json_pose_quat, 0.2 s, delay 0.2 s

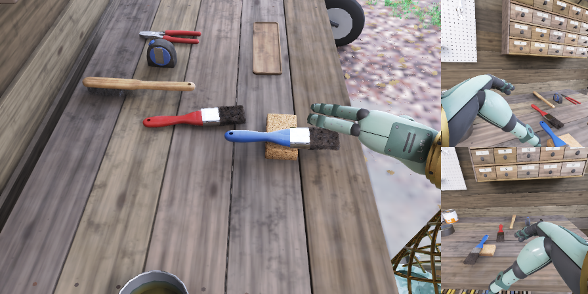R 363 -20 265, -31 67 -67, 89 45 4, 81, tips 13 -10 103, 18 89 104, 3 90 105. L 202 401 255, 72 -41 -56, -64 -71 -31, 81, tips 13 10 103, 18 -89 104, 3 -89 105. Camera 18 775 597, 54 -46 -71, -66 -75 -2
{"right": {"position": [0.363, -0.020, 0.265], "rotation": [0.336, -0.473, -0.782, -0.227], "gripper": 0.081, "thumb": [0.013, -0.010, 0.103], "index": [0.018, 0.089, 0.104], "middle": [0.003, 0.090, 0.105]}, "left": {"position": [0.202, 0.401, 0.255], "rotation": [0.031, 0.797, -0.382, 0.468], "gripper": 0.081, "thumb": [0.013, 0.010, 0.103], "index": [0.018, -0.089, 0.104], "middle": [0.003, -0.089, 0.105]}}

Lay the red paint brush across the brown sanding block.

{"right": {"position": [0.363, -0.020, 0.257]}, "left": {"position": [0.202, 0.401, 0.248]}}
